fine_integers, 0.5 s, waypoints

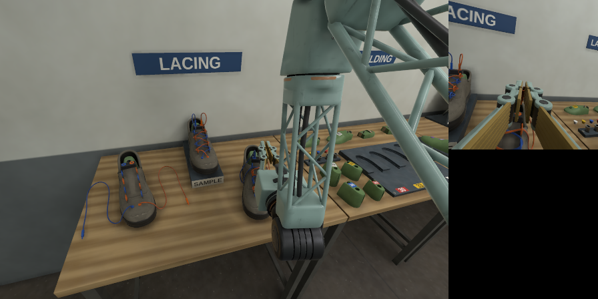R 823 -138 196, 97 -26 -1, -26 -97 0, 5. Camera 305 176 585, 79 -25 -56, -28 -96 3
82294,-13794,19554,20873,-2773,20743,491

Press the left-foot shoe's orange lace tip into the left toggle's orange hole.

82485,-13588,18885,20854,-2696,20800,0
